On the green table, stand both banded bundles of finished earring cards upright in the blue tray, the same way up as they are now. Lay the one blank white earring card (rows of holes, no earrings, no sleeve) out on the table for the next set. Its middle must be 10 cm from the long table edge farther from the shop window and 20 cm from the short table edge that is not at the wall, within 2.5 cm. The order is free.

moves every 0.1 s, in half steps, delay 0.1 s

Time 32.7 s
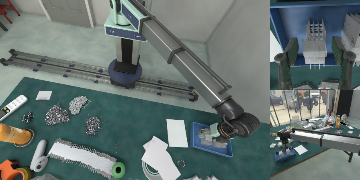C560 R607658276500600500597500474060e594600298

R503386511
R505386528
R509402546
R511428556
R510458549
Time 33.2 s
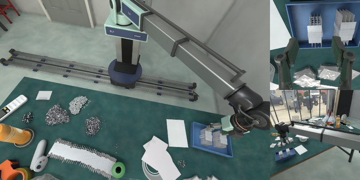C560 R607638280500600500597500474060e594584301

R506478531
hold
R500498504
hold
hold
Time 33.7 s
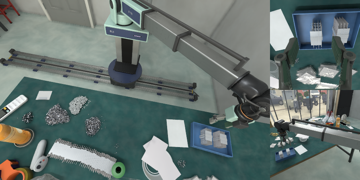C560 R608633286500600500597500474060e595579307

hold
hold
hold
hold
hold
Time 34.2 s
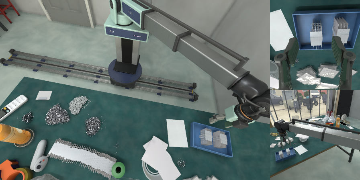C560 R608633286500600500597500474060e595579307

hold
